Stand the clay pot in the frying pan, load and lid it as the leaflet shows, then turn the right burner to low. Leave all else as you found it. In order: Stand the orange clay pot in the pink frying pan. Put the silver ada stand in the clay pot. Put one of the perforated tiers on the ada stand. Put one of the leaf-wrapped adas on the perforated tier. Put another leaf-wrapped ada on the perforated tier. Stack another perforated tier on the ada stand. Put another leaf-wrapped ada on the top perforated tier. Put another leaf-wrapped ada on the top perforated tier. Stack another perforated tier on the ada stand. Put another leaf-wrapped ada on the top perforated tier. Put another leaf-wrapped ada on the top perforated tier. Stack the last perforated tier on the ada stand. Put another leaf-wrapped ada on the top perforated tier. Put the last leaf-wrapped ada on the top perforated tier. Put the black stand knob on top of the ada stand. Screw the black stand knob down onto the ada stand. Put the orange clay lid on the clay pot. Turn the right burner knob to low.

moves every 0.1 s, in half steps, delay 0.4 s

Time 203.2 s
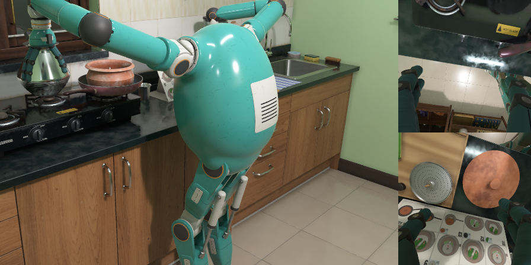C521 R520618805500600499457499410109t500436646i512562647m488562647e588547786 L375590615500600500558500582126t500575645i512426647m488426647e430545567

R615528556502518500500e523488470
R613530556500518500500
R613530556500518498500
R615530556500520498500
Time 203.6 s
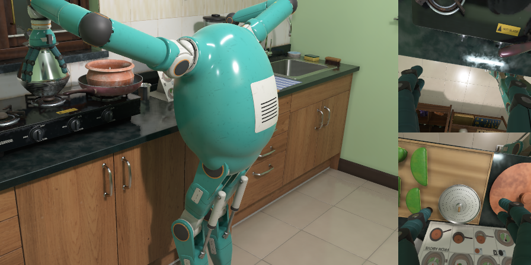C521 R545624818500600499444499417109t500436646i512562647m488562647e599542776 L375590615500600500558500582126t500575645i512426647m488426647e430545567

R613530556502520500500
R611532555502518500500
R602540549500516498500
R583548541500514498500
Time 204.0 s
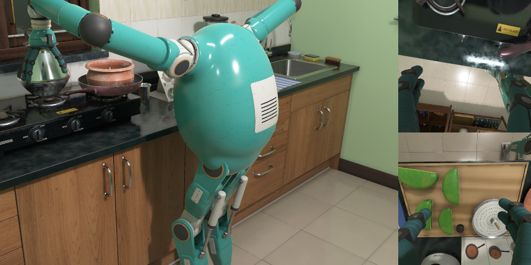C521 R570631830500600499433499425109t500436646i512562647m488562647e602540771 L375590615500600500558500582126t500575645i512426647m488426647e430546567

R552552526
R522548511
R505530503502502498500
hold
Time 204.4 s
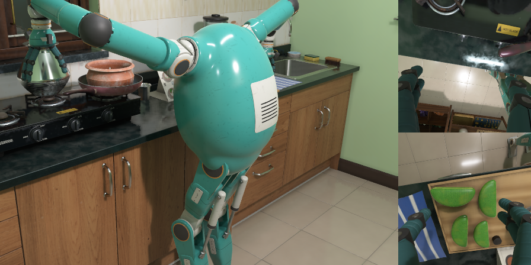C521 R593639841500600499424499435109t500436646i512562647m488562647e600543775 L375590615500600500558500582126t500575645i512426647m488426647e430546567

R500502498
hold
R500502498
R497516495
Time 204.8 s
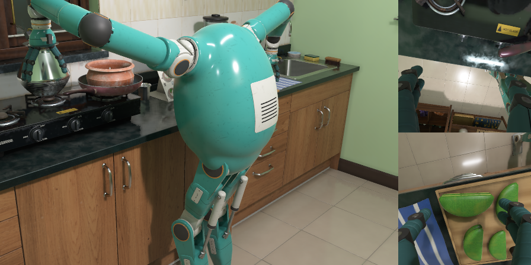C521 R597647843500600500422500437109t500436646i512562647m488562647e597548781 L375590615500600500558500582126t500575645i512426647m488426647e430546567

R498530491
R497536493
R498532498
R500518500
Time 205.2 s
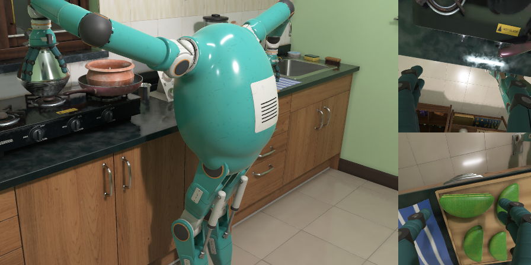C521 R598647843500600500422500437109t500436646i512562647m488562647e597548781 L375590615500600500558500582126t500575645i512426647m488426647e430546567

hold
hold
Rt500505500i500497500m500496500
R500498498500500502500t500512500i500489500m500489500
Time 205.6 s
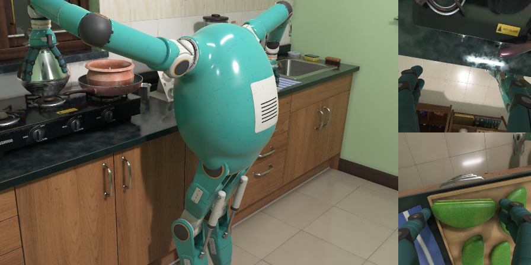C521 R597654842500600500422500437109t500436646i512562647m488562647e595550783 L375590615500600500558500582126t500575645i512426647m488426647e430546567

Rt500504500i500498500m500498500
Rt500506501i500496501m500496501
Rt500509501i500495501m500495501
Rm500493501
Rt500509501i500493501m500492501
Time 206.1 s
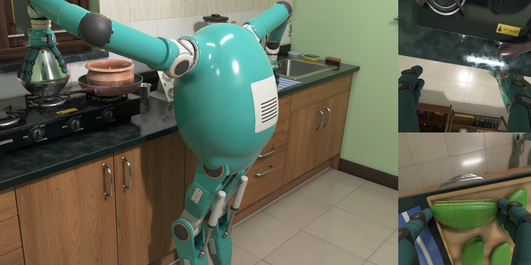C521 R597654842499600500422500437098t500442646i512557647m488557647e595550783 L375590615500600500558500582126t500575645i512426647m488426647e430546567

Rt500509500i500492500
R500494500
R502484502500500498500m500492500
R500460500
R493438496
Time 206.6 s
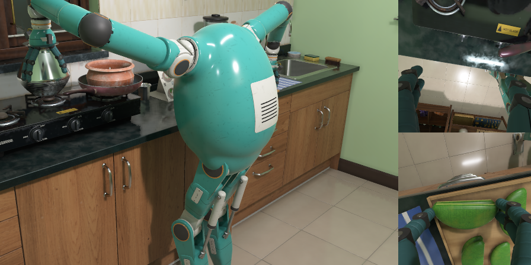C521 R597654842499600500422500437096t500444646i512557647m488557647e595550783 L375590615500600500558500582126t500575645i512426647m488426647e430546567

R469428485500498500500
R439432472500494500500
R412448460500492500500e522478466
R394462450498492500500
